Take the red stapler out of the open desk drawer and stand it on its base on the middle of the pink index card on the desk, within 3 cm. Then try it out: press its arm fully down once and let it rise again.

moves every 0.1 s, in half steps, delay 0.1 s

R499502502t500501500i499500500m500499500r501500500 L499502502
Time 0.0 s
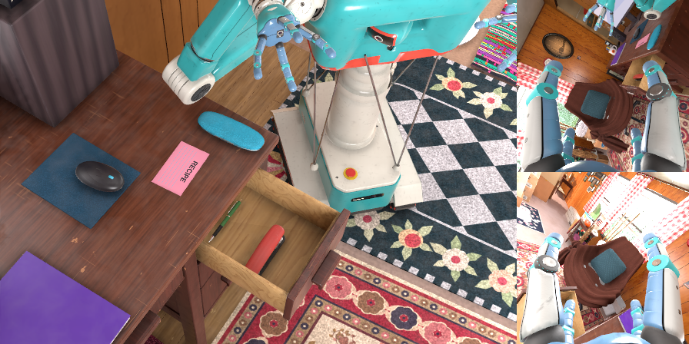C558 R523711446533507406406503467126t500427623i572500623m500572623r428500623e469771486 L637727480416507446450527582126t500573623i573500623m500427623r427500623e723784518

R511516485502496508500t500509500i491500500m500491500r509500500
R529536462507490520500t500512500i488500500m500488500r512500500
R540552447511488529500t500511500i489500500m500489500r511500500
R540558447511486532500t500508499i490500499m500490499r510500499
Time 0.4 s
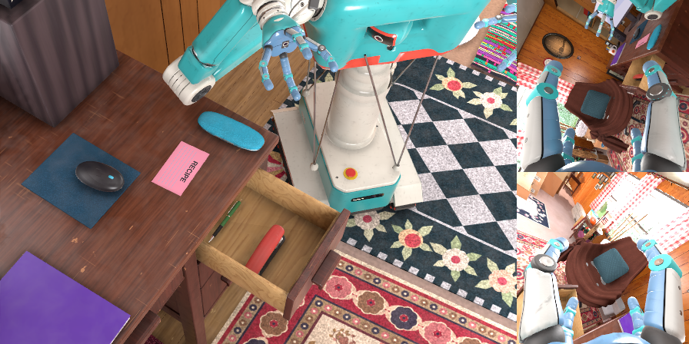C558 R528717440536514408407495463112t500437624i563500624m500563624r437500624e469771485 L637728480416507446450527582126t500573623i573500623m500427623r427500623e723784518

R536558449511486532500t500506500i491500500m500491500r509500500
R533558452513486533500t500505500i496500500m500496500r504500500
R528558456513484533500t500505500i496500500m500496500r504500500e507484488
R522558462511484532500t500503501i487500500m500487500r513500500
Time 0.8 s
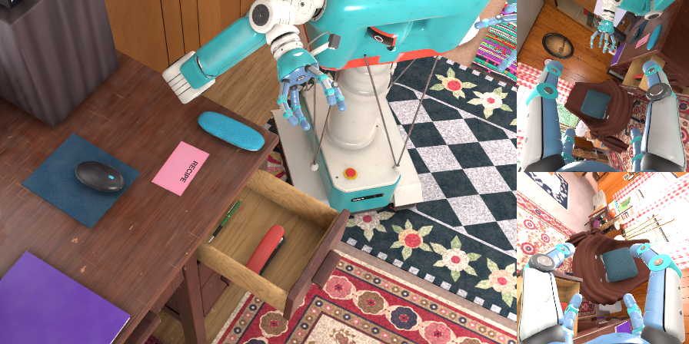C558 R535729429540533414415477452096t500445623i554500623m500554623r446500623e469770485 L637727480416507446450527582126t500573623i573500623m500427623r427500623e723784518

R518558464511484532500t500499500i498500500m500498500r502500500
R515558467511486532500t500501500i499500500m500499500r501500500
R511558469513486533500i504500500m500504500r496500500
R505556471513486533500
